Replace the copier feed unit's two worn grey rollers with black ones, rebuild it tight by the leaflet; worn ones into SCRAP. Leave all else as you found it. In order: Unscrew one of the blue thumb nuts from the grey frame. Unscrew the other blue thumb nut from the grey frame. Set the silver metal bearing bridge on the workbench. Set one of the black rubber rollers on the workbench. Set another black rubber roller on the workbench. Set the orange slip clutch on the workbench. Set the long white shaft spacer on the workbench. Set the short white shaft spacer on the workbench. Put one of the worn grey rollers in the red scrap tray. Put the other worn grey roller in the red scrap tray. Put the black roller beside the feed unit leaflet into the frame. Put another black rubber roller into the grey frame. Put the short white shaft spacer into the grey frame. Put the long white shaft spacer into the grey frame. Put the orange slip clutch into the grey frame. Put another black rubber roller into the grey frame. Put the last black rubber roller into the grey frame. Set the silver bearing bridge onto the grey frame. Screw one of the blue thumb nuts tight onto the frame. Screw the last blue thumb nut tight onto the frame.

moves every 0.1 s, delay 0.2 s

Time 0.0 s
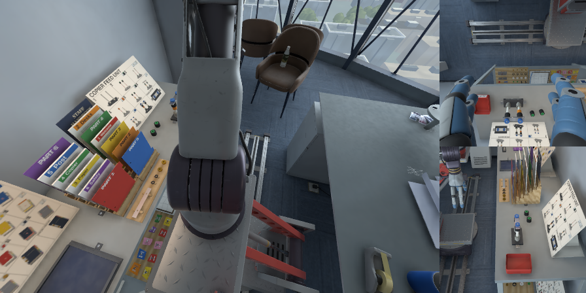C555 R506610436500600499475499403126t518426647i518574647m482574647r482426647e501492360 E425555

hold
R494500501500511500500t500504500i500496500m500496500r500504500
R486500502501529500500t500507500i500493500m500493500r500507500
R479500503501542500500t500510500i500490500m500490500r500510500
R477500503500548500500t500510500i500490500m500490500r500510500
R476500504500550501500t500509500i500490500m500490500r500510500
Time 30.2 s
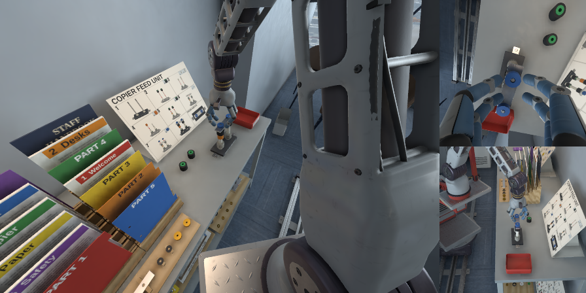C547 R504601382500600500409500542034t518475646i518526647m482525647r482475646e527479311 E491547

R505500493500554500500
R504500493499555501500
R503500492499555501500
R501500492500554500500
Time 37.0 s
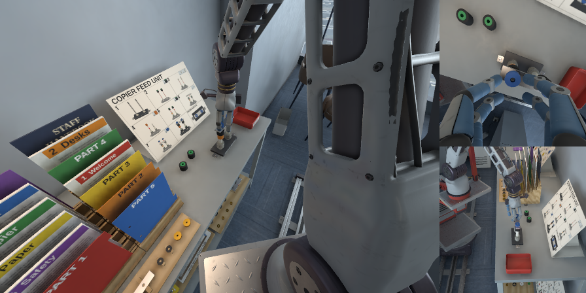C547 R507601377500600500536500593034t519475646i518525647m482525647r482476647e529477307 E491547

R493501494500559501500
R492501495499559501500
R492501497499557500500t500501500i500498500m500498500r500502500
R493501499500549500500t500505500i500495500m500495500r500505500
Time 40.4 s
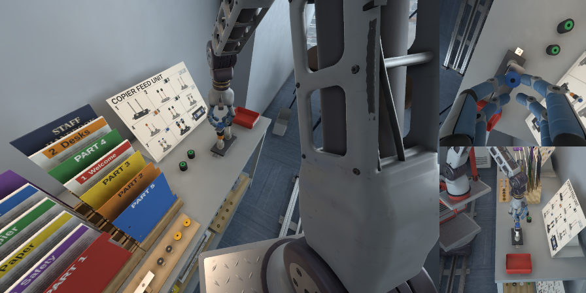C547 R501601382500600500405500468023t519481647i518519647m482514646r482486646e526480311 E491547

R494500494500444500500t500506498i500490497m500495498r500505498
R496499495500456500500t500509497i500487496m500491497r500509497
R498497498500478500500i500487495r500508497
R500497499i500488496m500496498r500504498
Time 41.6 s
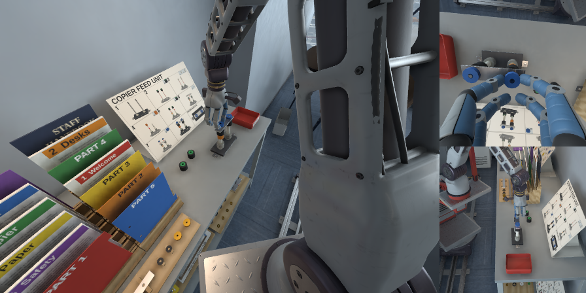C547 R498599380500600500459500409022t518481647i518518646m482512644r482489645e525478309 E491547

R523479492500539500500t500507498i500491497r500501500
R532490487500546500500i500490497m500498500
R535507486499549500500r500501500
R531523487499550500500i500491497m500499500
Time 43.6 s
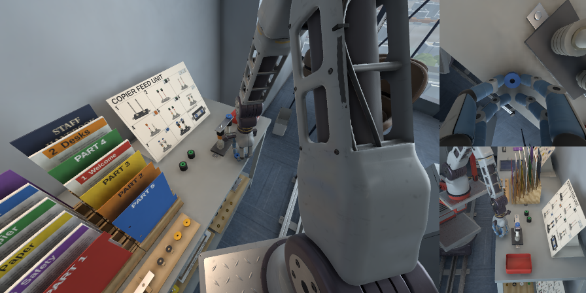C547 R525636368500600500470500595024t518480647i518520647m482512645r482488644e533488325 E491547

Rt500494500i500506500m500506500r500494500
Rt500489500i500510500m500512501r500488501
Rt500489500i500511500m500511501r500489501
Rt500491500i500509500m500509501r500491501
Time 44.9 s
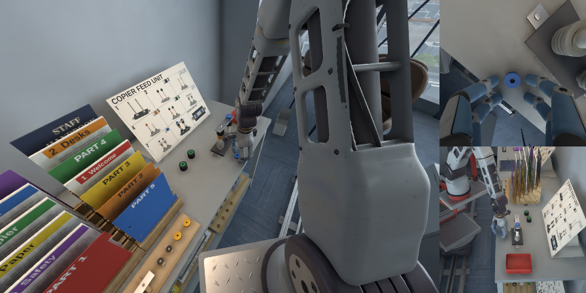C547 R525636367500600500470500595044t518469646i518529646m482527646r482474646e533488325 E491547

R499471501500521500500t500497501i500507502
R498465502500535501500
R496459504500544501500
R494457507500548500500m500502501
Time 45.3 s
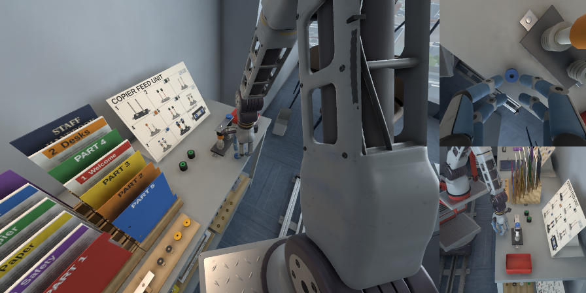C547 R525626368500600500490500599036t518473646i518525646m482524646r482476646e534482317 E491547

R491456509500550500500
R490457511499550501500
R489457513499550501500
R487458515500549500500
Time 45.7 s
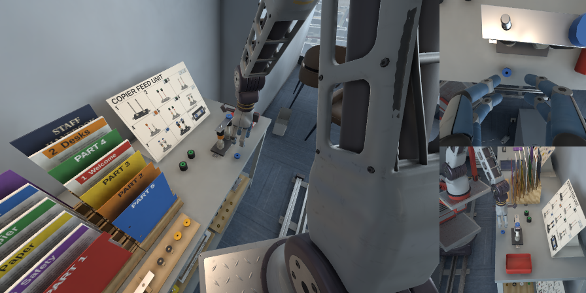C547 R522608371500600500557500582039t518473646i518528646m482528647r482473646e535475306 E491547

R486458518500549500500
R485462522500549501500
R484470526499546501500
R484484527499543500500
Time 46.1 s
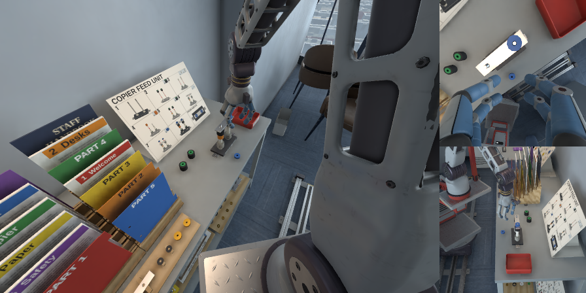C547 R517590378500600500597500523039t518473646i518528646m482528647r482473646e534473302 E491547

R487508523500541500500
R489527517500540500500
R492536511500540501500
R494534507500534501500t500502500i500498500m500497500r500502500
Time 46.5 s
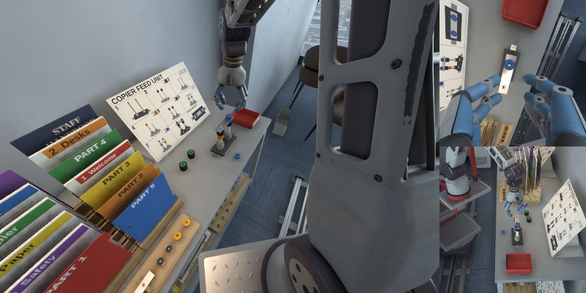C547 R511587388500600500592500461040t518473646i518528646m482528647r482473646e531478310 E491547

R498527502501519500500t500505500i500494500m500493500r500505500
R499518500t500509500i500491500m500490500r500509500
R500508500t500510500i500489500m500489500r500511500
Rt500510500i500489500m500494500r500511500
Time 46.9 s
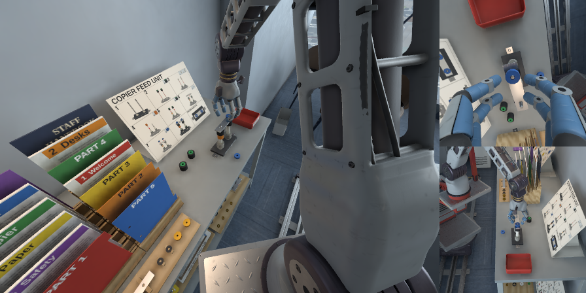C547 R509600390500600500570500429033t518476646i518525646m482524647r482475646e529482316 E491547

Rt500498500i500501500m500494500r500504500
Ri500501500m500496500r500504501
Rt500512495i500482493m500484493r500513494
Rt500527488i500463481m500468481r500531482
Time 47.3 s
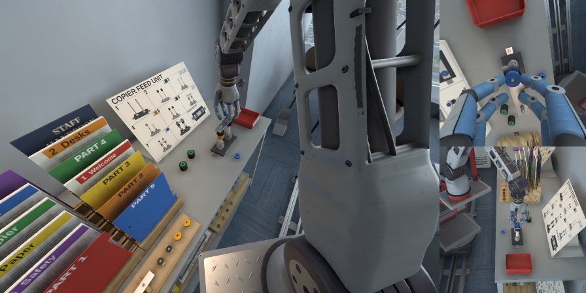C547 R508601391500600500570500429024t518480647i518520647m482515647r482485646e528482316 E491547

R501500500500497500500t500537479i500451466m500458467r500542467
R501500499500490500500t500536479m500465473r500535473
R503500498500481500500
R504500497500470500500m500467475r500534475
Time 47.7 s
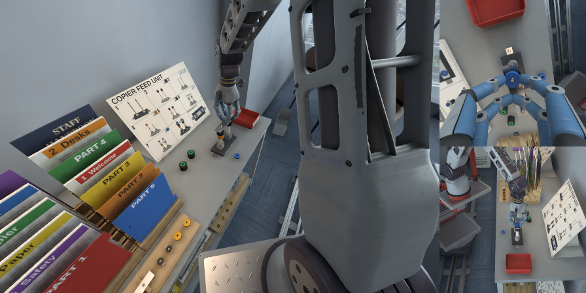C547 R509601390500600500573500431019t519482646i518518646m482504641r482495642e529482316 E491547

R506500497500459500500
R508500498500449499500
R509500499500442499500
R509500501500440499500
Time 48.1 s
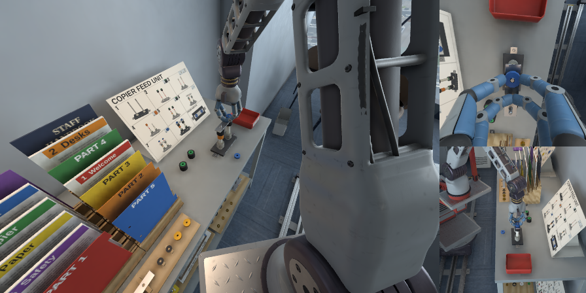C547 R511602389500600500599500484019t518483646i518517646m482504641r482495642e530482316 E491547

R509500503500440500500
R509500505500440500500
R507499506500440499500
R505499508501439499500
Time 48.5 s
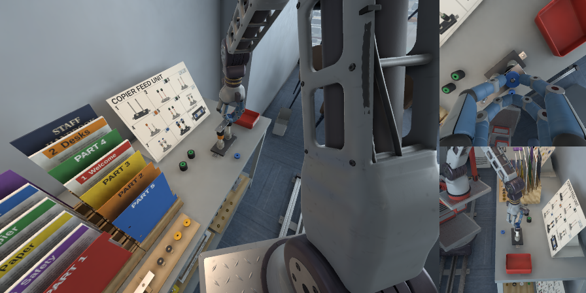C547 R515601390500600500575501566019t518483646i518517646m482504641r482495642e531482316 E491547

R504500509501439500500
R502500509500440500500
R500499509500440499500
R498499509501440499500
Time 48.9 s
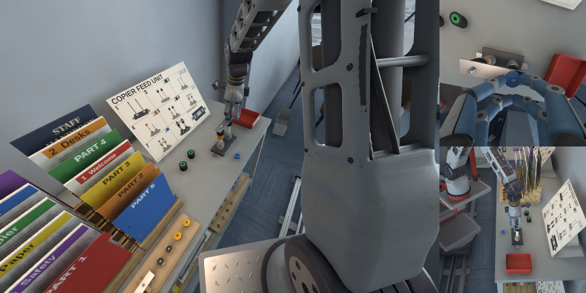C547 R516601393500600500506500600019t518483646i518518646m482504641r482495642e532483318 E491547

R496500508501440500500
R494500507500440500500
R492500505500439499500
R491500504501439499500
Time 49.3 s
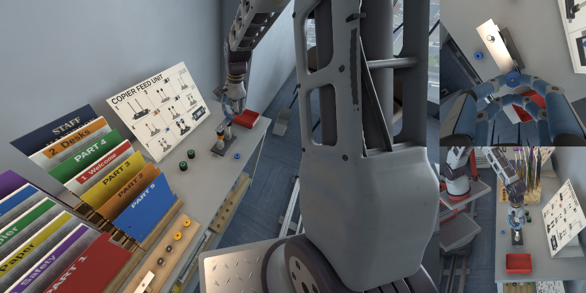C547 R515601397500600500427500568019t518483646i518518646m482504641r482495642e531485321 E491547

R491500502501440500500
R491500499500440500500
R491500497500440499500
R492500495501440499500
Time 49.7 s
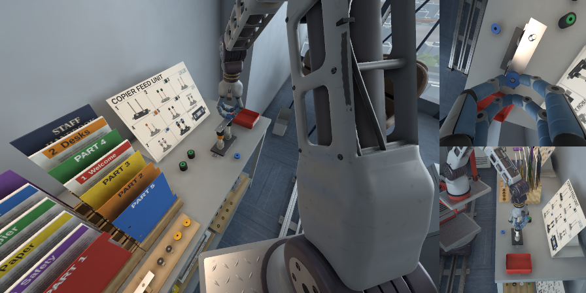C547 R511601398500600500401500486019t518483646i518518646m482504641r482495642e529486321 E491547

R494500494500440500500t500522490i500467484m500478487r500522487
R495500493500439500500t500504498i500494498m500496498r500504498
R497500493500449500500t500499500i500500501m500500501r500500501
R498500496500472500500i500500499m500500499r500500499
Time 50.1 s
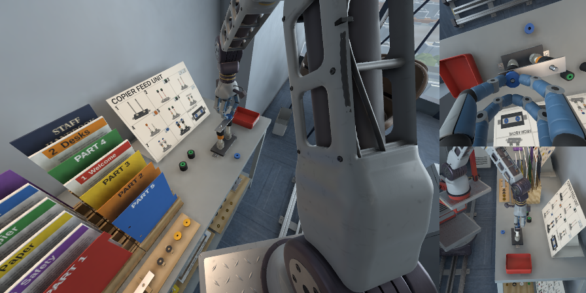C547 R508601396500600500448500415020t518483646i518518647m482504642r482494642e528485320 E491547

R500500499500491500500t500500499i500500499m500500499r500500499
Rt500500499i500500499m500500499r500500499
R500500500t500497500i500503500m500503500r500497500
Rt500493500i500506500m500512502r500489502
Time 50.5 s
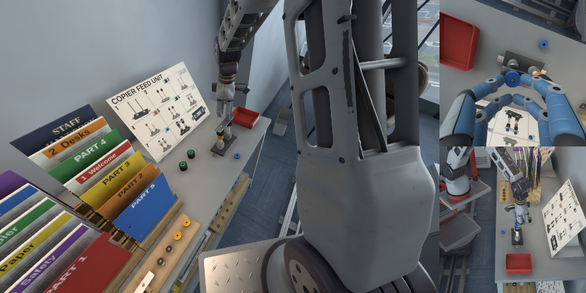C547 R507601395500600500482500402025t518480645i518521646m482506642r482492642e528485319 E491547

Rt500493501m500515503r500487503
Rt500496501i500503500m500514504r500487503
R501500501500509500500t500500501m500509503
R502500504500532500500t500502500i500499500m500505501r500495501
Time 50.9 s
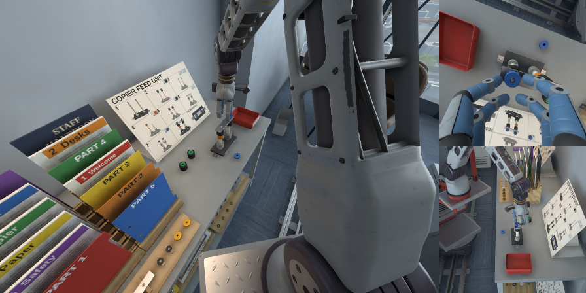C547 R507601395500600500482500402037t518473646i518526647m482519645r482480645e528485319 E491547

R504499507500551500500m500503501r500497501
R505499508500559500500t500501500
R507500506500560501500
R508501504500560501500
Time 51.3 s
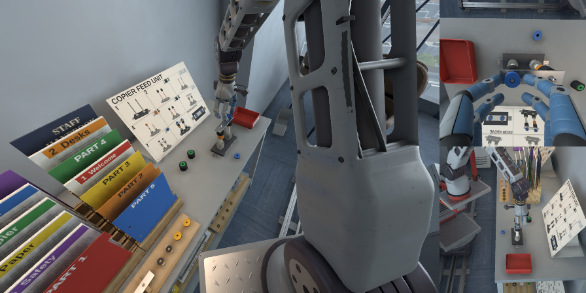C547 R509601397500600500427500432034t518475646i518525646m482524647r482475646e528485320 E491547

R509500502500560501500
R509500500499560500500
R509499498499560500500
R508500497500560501500
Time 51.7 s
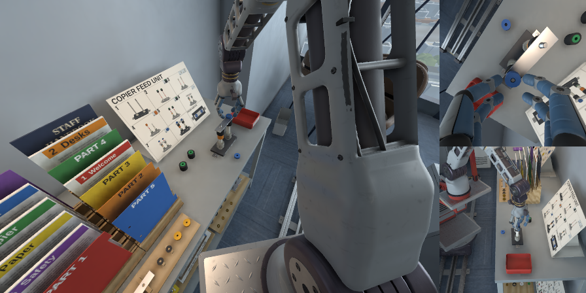C547 R512601398500600500401500513034t518475647i518525646m482525647r482475646e530486321 E491547

R507500495500560501500
R506500493500560500500
R504500492500560500500
R502500492500560501500
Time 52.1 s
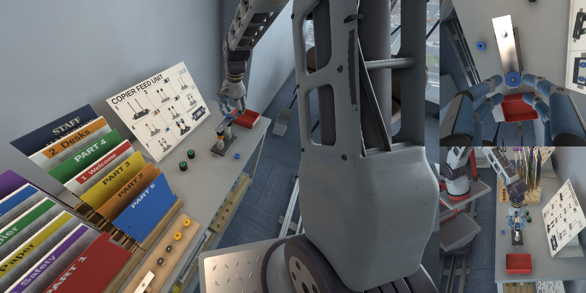C547 R516601396500600500448500585034t518475647i518525646m482525647r482475646e532484319 E491547

R501500491500560501500
R499500491499559501500
R497500492499559501500
R495501492500560500500
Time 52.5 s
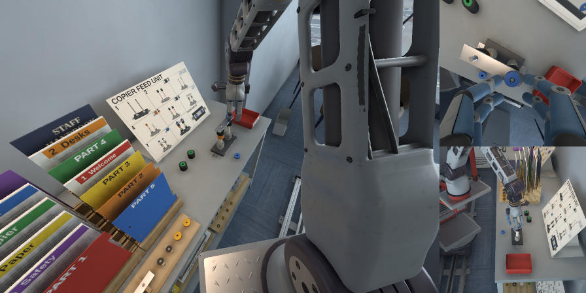C547 R516601392500600500533500595034t518475647i518525646m482525647r482475646e532482317 E491547

R493501493500560500500
R492501496500560501500
R492501497499557501500t500503500i500497500m500497500r500502500
R493500498499547500500t500505500i500495500m500495500r500504500
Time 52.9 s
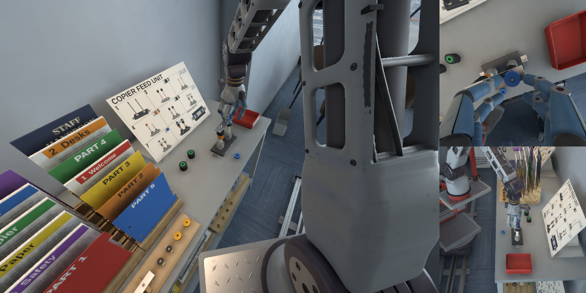C547 R514601390500600500589500545034t518475647i518525646m482525647r482475646e531481316 E491547

R495500500500535500500t500505500m500495500
R497500500500521500500t500505500i500495500m500495500r500504500
R498500500500510500500t500499500i500495500m500495500r500504500
Rr500504500
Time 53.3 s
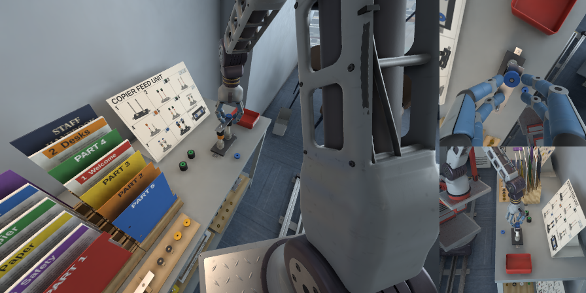C547 R511601389500600500599500484026t518479647i518521646m482520647r482479646e530482316 E491547

Rt500504499i500496499m500496499r500503499
Rt500518494i500479491m500480491r500519492
Rt500528487i500465480m500466480r500533482
R502500500500491500500t500529485i500461477m500467479r500533480
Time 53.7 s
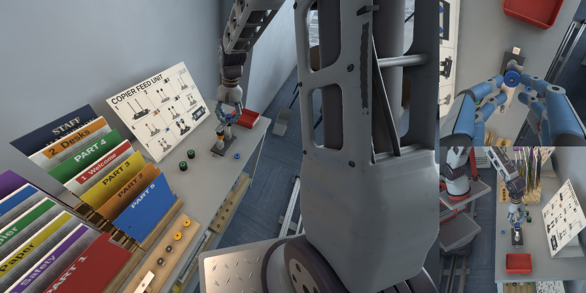C547 R511601389500600500598500479022t518480647i518518647m482513645r482485645e530482316 E491547

R505500500500468500500t500527487i500464480m500478487r500522487
R508499501500449500500t500523490i500468484m500482491r500518491
R509499503500441500500t500522491i500470486m500484492r500516493
R509500504501440499500t500520492i500472487m500486493r500514494
